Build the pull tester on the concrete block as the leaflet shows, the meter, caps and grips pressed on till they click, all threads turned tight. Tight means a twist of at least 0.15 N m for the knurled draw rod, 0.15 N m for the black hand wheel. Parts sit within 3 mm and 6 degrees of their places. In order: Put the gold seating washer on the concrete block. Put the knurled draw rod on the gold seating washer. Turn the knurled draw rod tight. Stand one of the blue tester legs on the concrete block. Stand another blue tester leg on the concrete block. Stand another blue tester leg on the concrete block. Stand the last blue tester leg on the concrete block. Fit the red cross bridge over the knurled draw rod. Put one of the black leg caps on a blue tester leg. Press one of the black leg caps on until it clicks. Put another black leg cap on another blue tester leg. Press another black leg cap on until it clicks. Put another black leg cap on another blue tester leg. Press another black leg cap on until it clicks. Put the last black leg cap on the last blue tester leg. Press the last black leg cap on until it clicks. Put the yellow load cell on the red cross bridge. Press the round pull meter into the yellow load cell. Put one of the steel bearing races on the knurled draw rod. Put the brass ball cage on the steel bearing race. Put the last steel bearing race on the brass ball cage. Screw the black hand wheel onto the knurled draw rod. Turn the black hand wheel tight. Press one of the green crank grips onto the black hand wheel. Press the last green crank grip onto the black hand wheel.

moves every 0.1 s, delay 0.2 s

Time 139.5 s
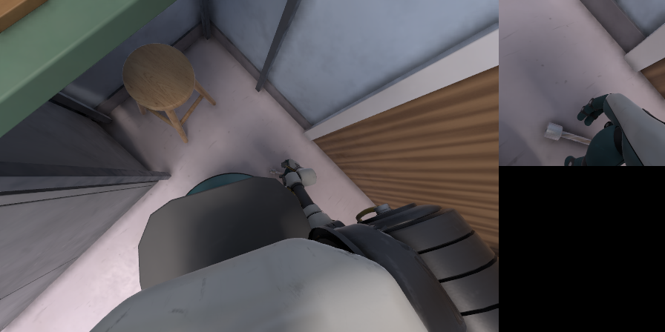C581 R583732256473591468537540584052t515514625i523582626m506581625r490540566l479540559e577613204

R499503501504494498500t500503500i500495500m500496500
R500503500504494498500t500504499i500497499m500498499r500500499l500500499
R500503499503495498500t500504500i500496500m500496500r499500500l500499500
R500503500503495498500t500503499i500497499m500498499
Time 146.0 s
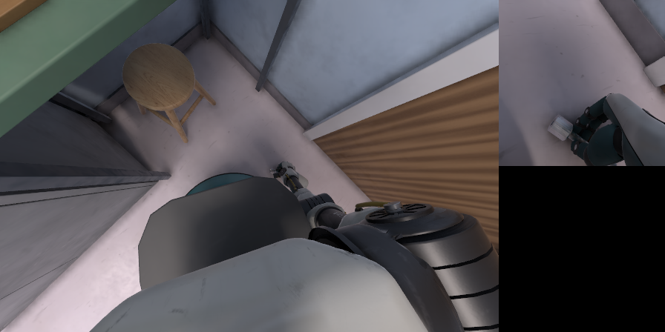C581 R583747254485596474519528594005t515535624i523556626m504555625r490542556l478542551e569619222

R500488500499500500500
R501485502499501500500i498486494m496487493
R501483503498502500500
R502479502497504499500
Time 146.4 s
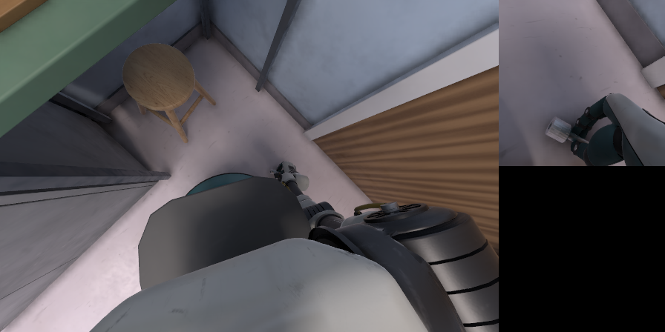C581 R583744254485595474519529594005t515535624i523554625m510555625r490543556l478542551e569618216

R503477503497505499500
R503474503496506499500
R502473503496507499500
R502471504496507499500t504528488i496488494m499485492
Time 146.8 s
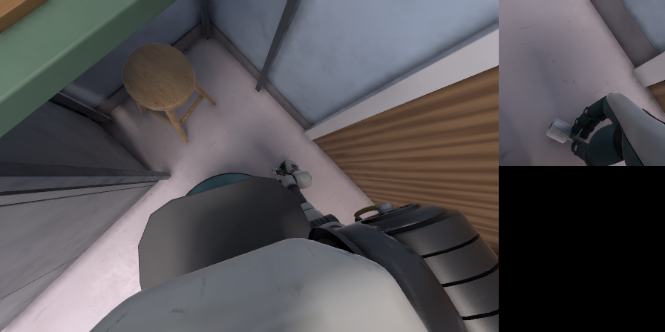C581 R584736255485594471524532592005t514535624i525554625m506556625r490543556l478542551e572616207

R503471503496507499500
R503472503496507499500
R502476502496506499500
R501485501
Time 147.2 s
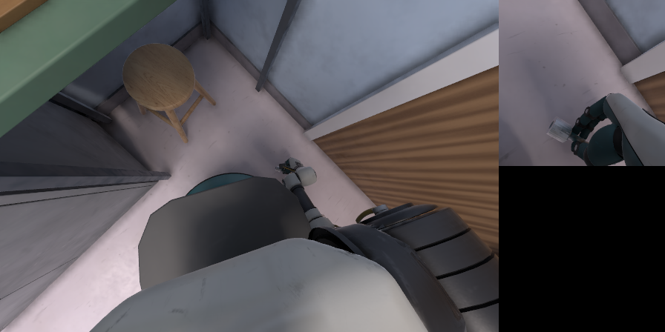C581 R584726257483593467533537587005t514535624i523555625m507556625r490543556l478542551e577612200

hold
R500498499
hold
hold
